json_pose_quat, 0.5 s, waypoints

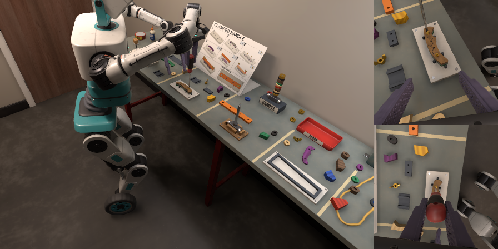R 456 41 210, 0 0 -100, -91 -41 0, 33. L 415 178 70, 14 -56 -82, -97 -25 0, 90. Base. Camera 155 -1097 889, 19 69 -70, 98 -21 5
{"right": {"position": [0.456, 0.041, 0.210], "rotation": [0.000, 0.840, -0.543, 0.001], "gripper": 0.033}, "left": {"position": [0.415, 0.178, 0.070], "rotation": [0.186, 0.752, -0.585, 0.238], "gripper": 0.090}, "base": [0.000, 0.000, 0.000]}

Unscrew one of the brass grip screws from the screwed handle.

{"right": {"position": [0.459, 0.041, 0.210], "rotation": [0.001, 0.433, -0.901, 0.000], "gripper": 0.000}}
